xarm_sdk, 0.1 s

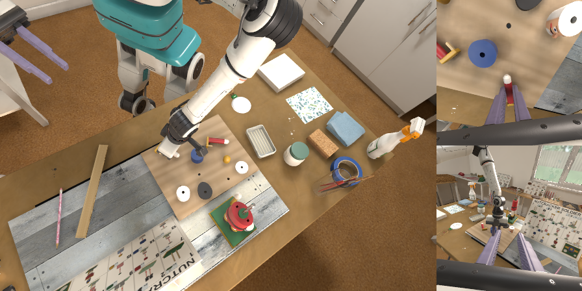R 427 44 336, 5 91 -40, 100 -6 0, 40. L 372 294 39, -1 -26 -96, 100 -5 0, 16. Base. Camera 635 518 801, -43 -9 -90, -43 90 11
right.set_servo_cartesian([426.8, 44.0, 336.5, -179.4, -66.2, 85.9])
right.set_gripper_position(267)
left.set_servo_cartesian([372.1, 293.9, 38.7, 179.8, 15.3, 87.3])
left.set_gripper_position(109)
base.move(0.0, 0.0, 0.0)

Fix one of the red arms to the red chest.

right.set_servo_cartesian([428.2, 46.5, 335.8, -186.2, -64.7, 95.9])
left.set_servo_cartesian([372.4, 293.4, 55.5, 178.8, 14.9, 84.7])
left.set_gripper_position(0)
base.move(-0.1, 0.0, 0.0)
